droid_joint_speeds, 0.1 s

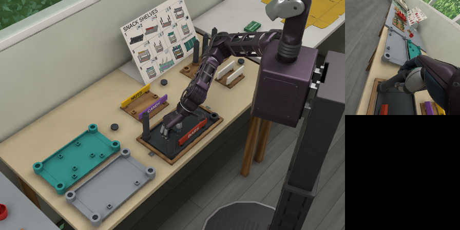R joints 61 26 -99 113 24 -58 60, 400 61 131, 2 2 -100, 73 69 3, 20, tips 12 23 104, 20 55 105, 6 56 105, -9 36 47, -18 35 43. Torso joints 793. Base. Camera -23 1121 1405, 26 -65 -71, -93 -38 1

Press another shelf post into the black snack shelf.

[0.07, 0.04, 0.05, 0.15, 0.08, -0.11, 0.00, 0.93, 0.000, 0.000, 0.000, 0.000, 0.000, 0.000, 0.000, 0.000, 0.000, 0.000, 0.000, 0.000, 0.000, 0.000, 0.000, 0.000, 0.000, 0.000, 0.00]
